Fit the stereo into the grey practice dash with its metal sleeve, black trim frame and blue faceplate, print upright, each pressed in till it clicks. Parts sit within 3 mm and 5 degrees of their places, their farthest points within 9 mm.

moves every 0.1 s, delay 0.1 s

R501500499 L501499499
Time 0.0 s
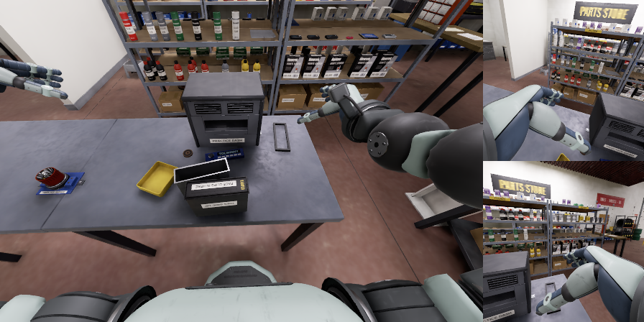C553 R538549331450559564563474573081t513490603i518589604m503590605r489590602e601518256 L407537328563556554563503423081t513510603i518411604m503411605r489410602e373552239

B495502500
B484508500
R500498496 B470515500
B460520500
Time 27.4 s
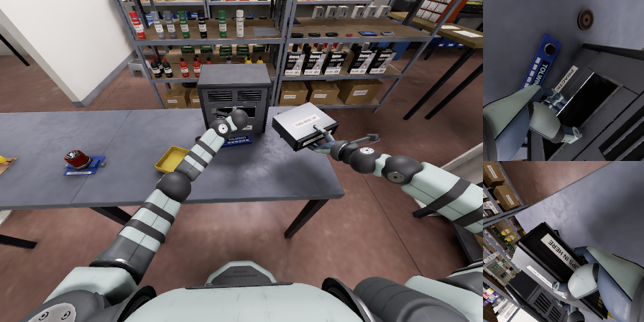C553 R563596364462475589488597522046t508524603i526582606m503584605r489584602e621568259 L488607403497502600501400502052t512494605i518429606m504430605r489427602e450596303

R451503494507505509500 L478497478504515498500t501511500i500487499m499481499r500490500
R445502490508506507500 L462492472506518498500t501509499i501492499m500489499r500492500e452525485
R443501490508507505500e474510549 L451491472506518498500t501506499i501495499r500492500e441510486
R444504492505509503500e466512553 L446492476505516498500m501499500e437497485
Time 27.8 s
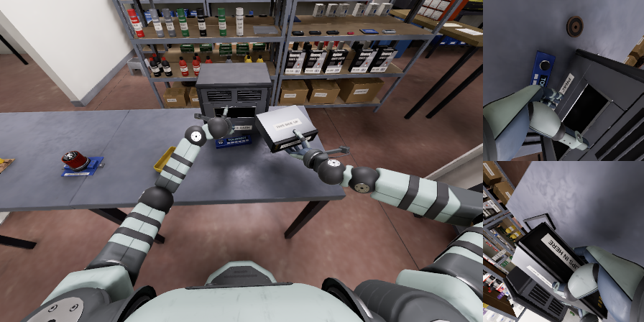C553 R543600361472466589481594530046t508524603i526582606m503584605r489584602e616569271 L478605393519495598499400495081t512508604i518412605m502411605r489415602e435607296

R445503493503509503500e458513554 L445494479503514498500r500496500e435488482
R446503493501509502500e453513549 L445494481502512499500e437481478
R446500492500508501500e452524541 L445493482502511499500e441477474
R450497493500506501500e456544526 L450493484503510499500e451476473
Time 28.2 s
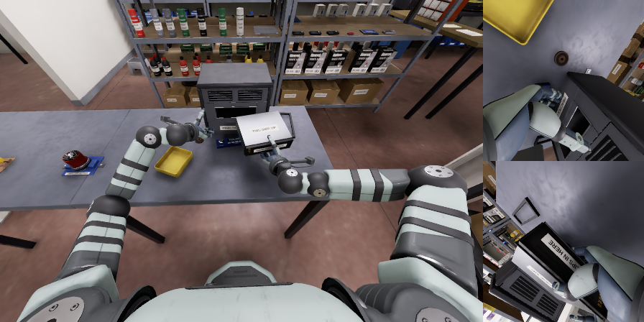C553 R521603357483465592485593533046t508524603i526582606m503584605r489584602e600574292 L456603385538491592496400492081t512511603i518411604m503410605r489410602e408603288

R457494496499505501500e459550514 L456493487502508499500e462478475
R461493501498505501500e458543510 L459493488502507500500e468478477
R463491507498504501500t509532484e455532508 L460493489502506500500e473477477
R471491512499504501500t510532484e460520506 L462495490502506499500e479479480
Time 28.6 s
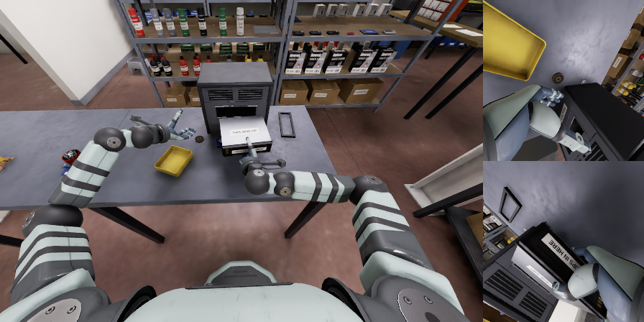C553 R502604357490471595489595527046t508524603i526582606m503584605r489584602e582595300 L438600380548488587494401489081t512511603i518411604m503410605r489410602e390592277

R483491516500504501500t510532484e472507504 L469495491501505499500e486483484
R494492515501503501500r500484501e485499502 L480496493501503500500e493489491
R501493507t504532484m500485500r500486501e494493502 L493496496e499495497
Rt501532484i498481503e499491502
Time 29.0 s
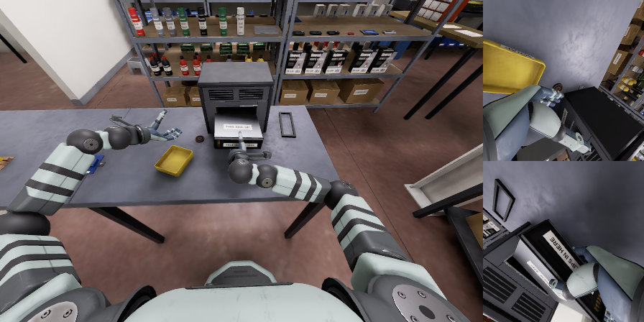C553 R496604363495476597490597523047t514524603i526584605m504584605r489582603e569604301 L427599377553486584492401488081t512511603i518411604m503410605r489410602e383585269

Re501492502
Re501494501
Re502496500
Re502495501 L501499498
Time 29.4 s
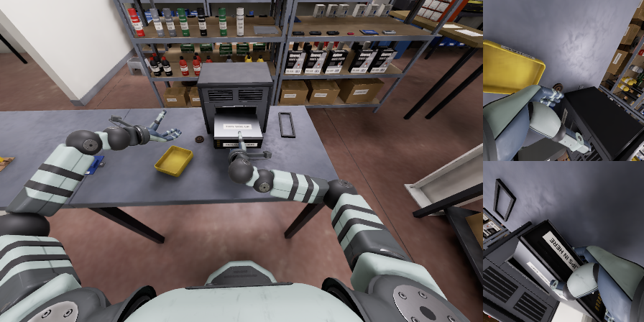C553 R496604363495476597490597524047t512524603i526584605m504584605r489583603e568604301 L426599377553486584493401488081t512511603i518411604m503410605r489410602e382585268

Re502495501
Re502495500
R501495499e500495500
Re501496500
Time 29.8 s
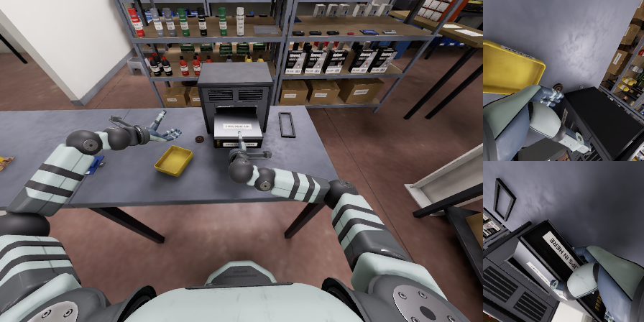C553 R496604363495475597490597524047t512524603i526584605m504584605r489583603e569603301 L426599377553486584493401488081t512511603i518411604m503410605r489410602e382585268

Re501496500
Re502496500
Re502496500
Re502496500
R501494499e501495500 L503498498
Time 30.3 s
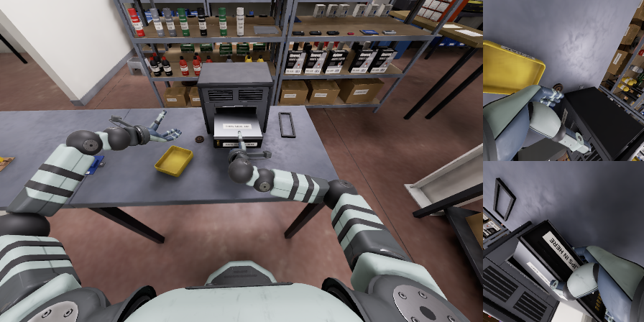C553 R496604363494476597490597524047t512524603i526584605m504584605r489583603e568604301 L426599377553486584493401488081t512511603i518411604m503410605r489410602e382585268

Re501496500
Re502496500
R501496498503500500500e501495500 L502498498
Re501495500
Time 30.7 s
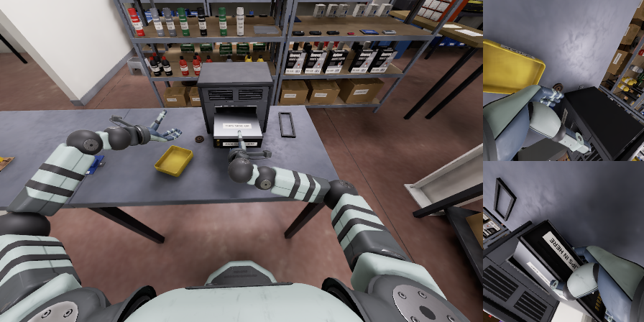C553 R496603363495475597490597524047t512524603i526584605m504584605r489583603e569604301 L427599377553486584493401488081t512511603i518411604m503410605r489410602e382585269

R501495499
L501498497
hold
R501497502503500499500
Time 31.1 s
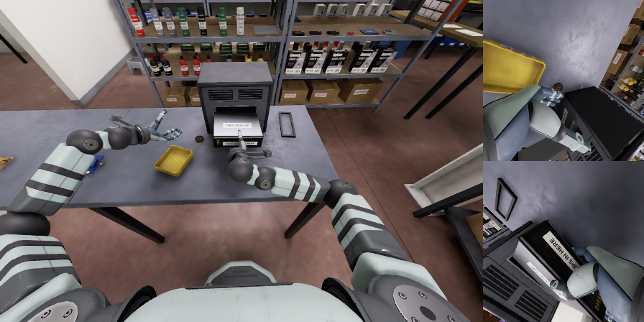C553 R496602363495475597490596524047t512524603i526584605m504584605r489583603e568603301 L427599377553486584493401488081t512511603i518411604m503410605r489410602e382585269

R501498507504499497500
R501499511504499496500
R502498511504499496500
R501497510504499497500
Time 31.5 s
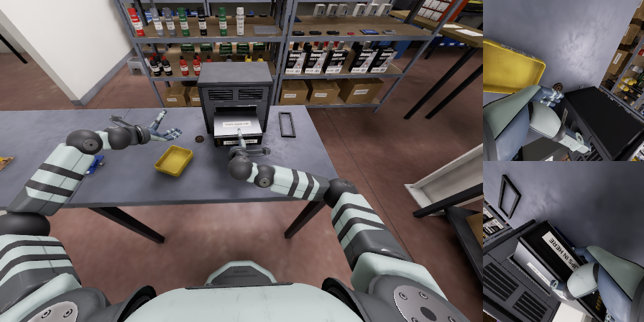C553 R496603366492474596495596526047t512524603i526584605m504584605r489583602e568603302 L427599377553486584493401488081t512511603i518411604m503410605r489410602e382585269

R501496508
R501496505503500500500
R501496501
hold
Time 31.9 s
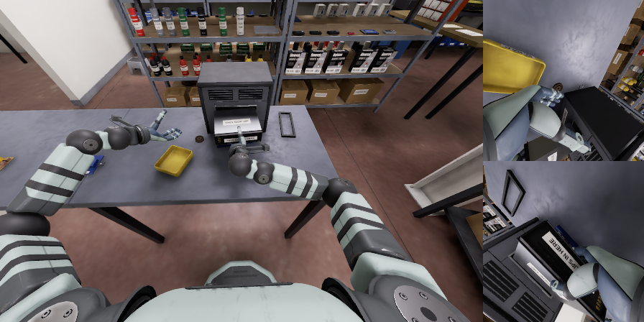C553 R496604370491473596498596527047t512524603i526584605m504584605r489583602e568602302 L427599377553486584493401488081t512511603i518411604m503410605r489410602e382585268

hold
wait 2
R501496502
R501495505502501501500
R501495507
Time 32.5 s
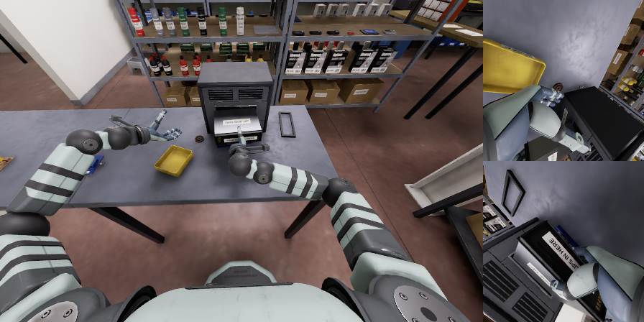C553 R496604370491473596497596527047t512524603i526584605m504584605r489583602e568602302 L427599377553486584493401488081t512511603i518411604m503410605r489410602e382585269

R501495506
R502496504503500501500
R504496502
R505496502
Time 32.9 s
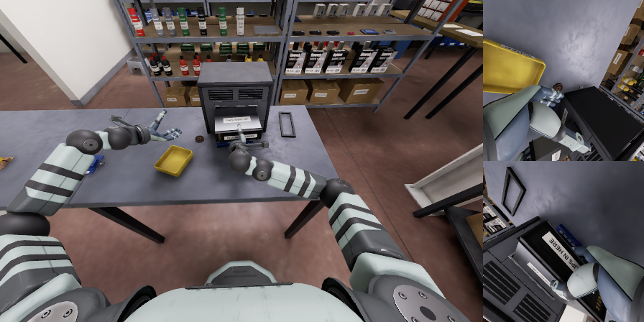C553 R496604373492473596497596527047t512524603i526584605m504584605r489583602e566603302 L427599377553486584493401488081t512511603i518411604m503410605r489410602e382585268

R503495501503501500500
R500495502503503501500
R497495503502504501500
R495495504502505501500
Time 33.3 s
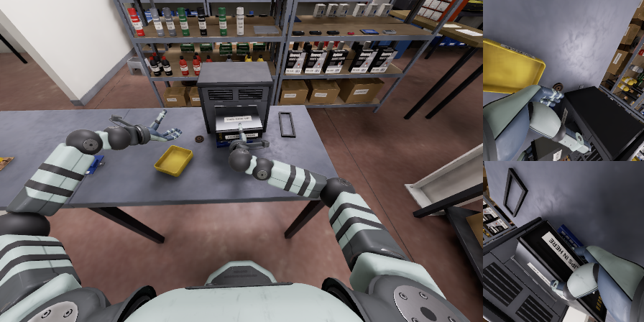C553 R496604374494472596497596528047t512524603i526584605m503584605r489583602e566602302 L427599377553486584493401488081t512511603i518411604m503410605r489410602e382585268

R494496504503505500500
R497496502503503500500
hold
hold
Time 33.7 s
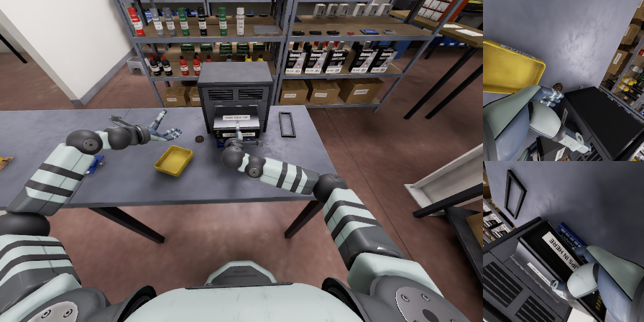C553 R494604376500472596500596528047t512524603i526584605m503584605r489583602e561600304 L427599376553486584493401488081t512511603i518411604m503410605r489410602e383585268

hold
hold
hold
hold
R500497498
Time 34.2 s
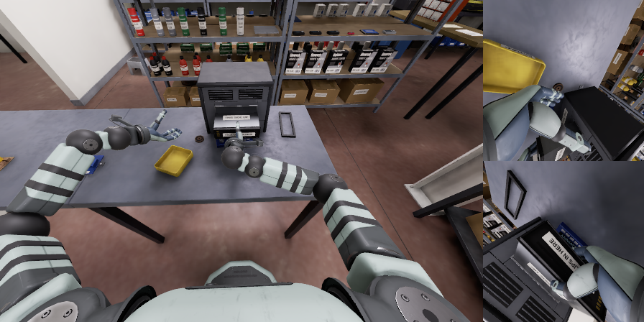C553 R494604376500473596499596527047t512524603i526584605m503584605r489583602e561600304 L427599376553486584493401488081t512511603i518411604m503410605r489410602e382585268

hold
hold
hold
R501495505
R501495512
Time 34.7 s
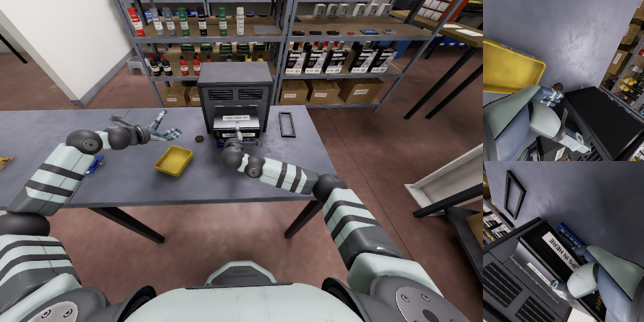C553 R494604376500472596499596528047t512524603i526584605m503584605r489583602e561600304 L427599376553486584493401488081t512511603i518411604m503410605r489410602e382585268

R501495519
R500496524
R500496526
R500495526
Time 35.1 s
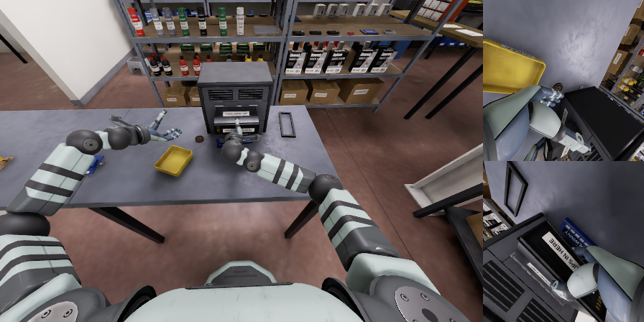C553 R494604384500473596499596527047t512524603i526584605m503584605r489583602e558601304 L427599377553486584493401488081t512511603i518411604m503410605r489410602e382585268

R501495522
R501496518
R501496514
R501496509
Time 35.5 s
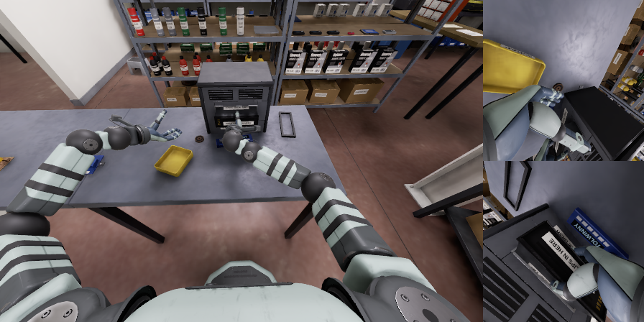C553 R494604395500472596499596528047t512524603i526584605m503584605r489583602e552600305 L427599376553486584493401488081t512511603i518411604m503410605r489410602e382585268

R501496504
hold
hold
hold
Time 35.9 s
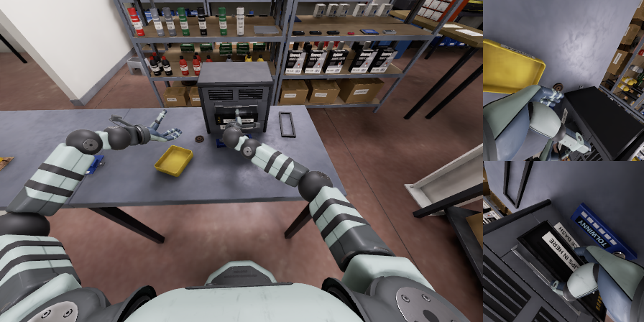C553 R493604398500472596499596528047t512524603i526584605m503584605r489583602e550599305 L427599376553486584493401488081t512511603i518411604m503410605r489410602e382585268

R501498497500500500500t503517494i499491502m500492500r500493501
R501499498t500501500i500499500m500499500r500500501
R501500498t500499500i500501500m500501500r500501500
R502501498
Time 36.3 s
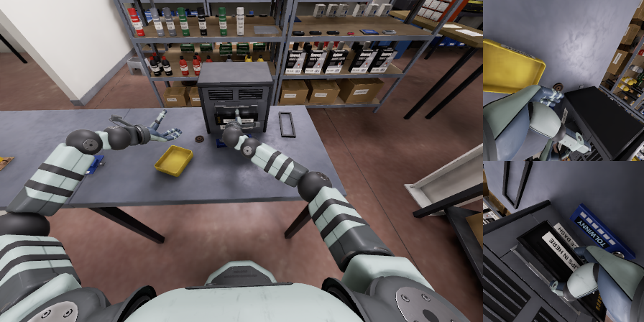C553 R493604398500474596499596526050t512522603i526585605m504585605r489585603e550599305 L427599377553486584493401488081t512511603i518411604m503410605r489410602e382585269

R502503499i500500501m500501500r500501500
R502503498t500500499i500499500
R502502487t500496500i500501500m500505501r500504500
R503500474t501488500i496502499m500504500r500504500
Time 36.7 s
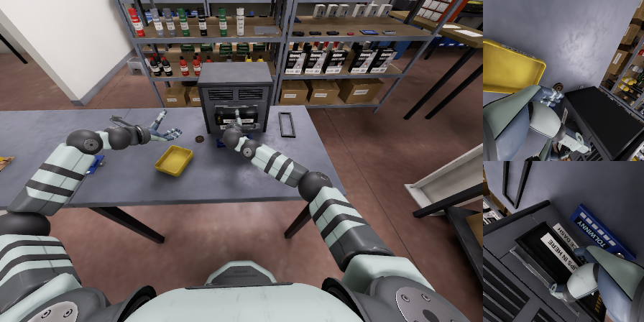C553 R494605398500472596499596528055t511519603i527587605m504586605r489586603e550600306 L427599377553486584493401488081t512511603i518411604m503410605r489410602e383585269

R503498461t501480500i494503499
R502495457499500500500t501474499i492503499
R500485470495497499500i495502499
R500477489491495498500r501500500
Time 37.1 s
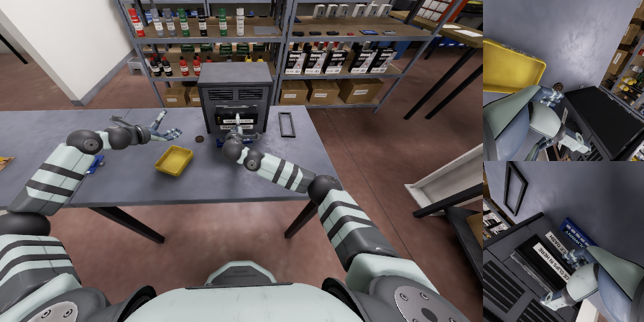C553 R494603383499474597499597526081t512495604i519588605m503590605r489590603e558602305 L427599377553486584493401488081t512511603i518411604m503410605r489410602e382585269

R501478507491495498500t500497500
R501485516493496498500
R501492516
R501497514499499500500
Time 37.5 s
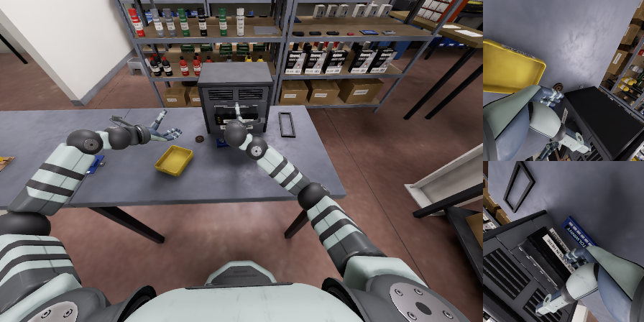C553 R493596386491486599501599514081t512489603i518589604m503590605r490590603e552608302 L427599377553486584493401488081t512511603i518411604m503410605r489410602e383585269

R501498516
R500498520
R500499524m500499501
R500500523
